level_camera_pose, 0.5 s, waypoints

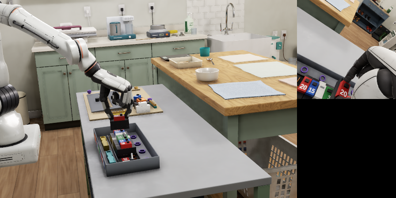R -136 447 1373, 0 100 1, 99 -1 12, 21, tips 21 38 176, 22 96 178, 9 64 89, -14 60 80, -31 59 72. Base. Camera 605, -1 27 96, 100 5 0
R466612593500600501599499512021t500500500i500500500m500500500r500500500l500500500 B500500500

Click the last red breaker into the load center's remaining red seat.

R474621570500600501597500525005t501515497i502486497l501500501
